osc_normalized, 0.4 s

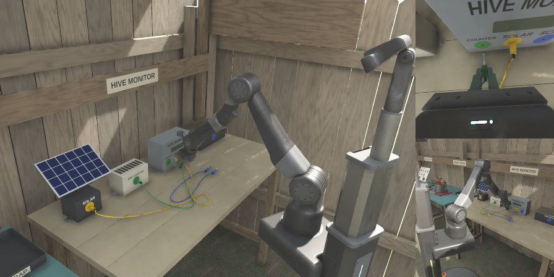R 659 245 53, 45 22 -87, 43 -90 0, 13. Base. Camera -656 884 841, 78 -48 -40, -50 -86 4

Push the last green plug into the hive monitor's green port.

[0.122, 0.056, 0.010, 0.000, 0.000, 0.000, 1.00, 0.000, 0.000, 0.000]
